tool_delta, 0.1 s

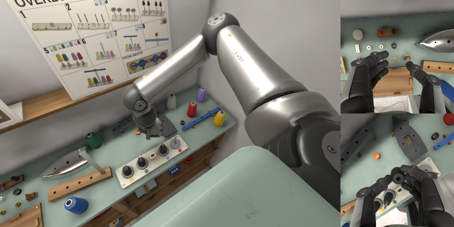R -87 608 383, -2 94 35, 100 2 2, 26, tips 0 -21 144, 23 16 145, 0 24 147, -23 16 145. L -642 604 114, -12 95 27, 91 0 41, 39, tips 0 29 145, 23 -28 146, 0 -28 146, -23 -28 147. Base. Camera 755, 0 78 63, 100 0 0

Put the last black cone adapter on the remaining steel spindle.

R498555491493495506485t500507498i500500500m500489497r500500500 L500500500500500500501t500500500i500500500m500500500r500501500 B500500500
